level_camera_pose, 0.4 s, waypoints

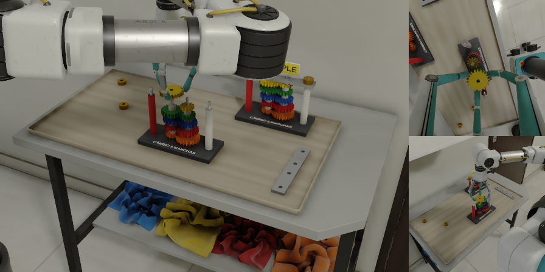R -73 577 1070, 0 100 0, -97 0 -25, 51, tips 0 -29 199, 29 17 199, -29 18 199. Base. Camera 739, 0 55 83, 100 0 0
R482644518500600500403500475051t500500500i500500500m500500500 B500500500

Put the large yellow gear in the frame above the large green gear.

R482649517500600500403500475036t500504499i483496497m516496497
